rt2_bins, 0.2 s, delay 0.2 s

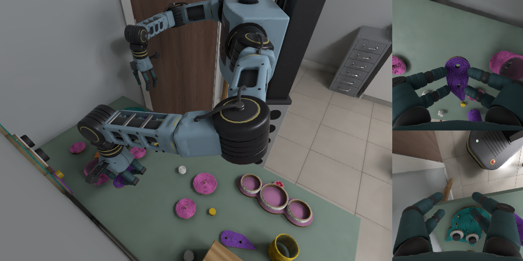R 452 -61 101, 0 0 -100, -69 72 0, 51, tips 19 -34 131, 19 33 131, -19 33 131, -19 -33 131. L 428 431 92, 1 0 -100, 92 -38 1, 29, tips 18 22 108, 19 -23 109, -19 -20 110, -19 20 110. Base. Camera 208 746 618, 1 -70 -72, -100 -1 -1

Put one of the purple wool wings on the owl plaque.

0 128 128 128 128 128 128 140 128 128 128 128 128 128 128 128 128 128 128 128 129 84 134 129 128 95 224 128 128 128 128 128 128 128 128 128 128 128 128 128 128 128
